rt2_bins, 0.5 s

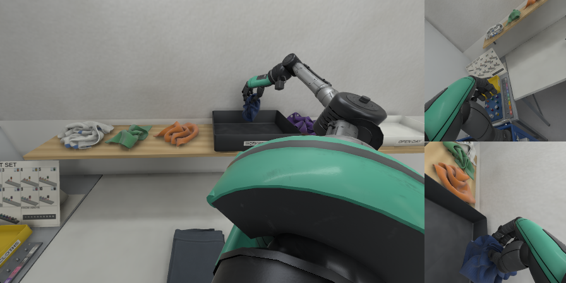R 249 -834 1303, 25 -34 -91, 97 11 22, 5, tips 16 42 123, 24 62 125, 3 62 126, -13 57 122, -27 56 109. L 446 298 1209, 13 -16 -98, -65 73 -21, 73, tips 15 -3 124, 21 -91 125, 4 -91 125, -13 -92 122, -27 -93 108. Base. Head -62 30. Camera 43 -80 1531, 41 -76 -50, -88 -47 0

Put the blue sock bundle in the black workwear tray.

0 128 124 121 128 128 129 255 128 128 128 128 128 128 128 128 128 128 128 128 128 128 128 128 128 128 128 128 128 60 128 128 128 128 128 128 128 128 128 128 128 128 128 128 128 128 128 128 128 128
